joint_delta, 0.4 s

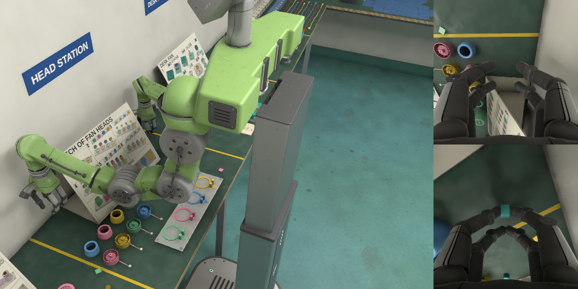R joints 17 30 13 43 147 105 159, 591 -350 37, 0 0 -100, 88 -47 0, 8, tips 19 -12 146, 18 12 146, -18 5 146, -18 -6 146. L joints 11 10 45 57 121 147 -70, 559 286 182, 0 0 -100, 100 0 0, 30, tips 18 23 146, 18 -23 147, -18 -23 147, -18 23 146. Torso joints 778. Base. Camera -284 880 1197, 30 -71 -64, -91 -41 3

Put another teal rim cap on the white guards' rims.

R533508503493496506464492t500510496i500485494m500486493r500514493 Lt500500500i500500499m500500500r500500500 B500500500
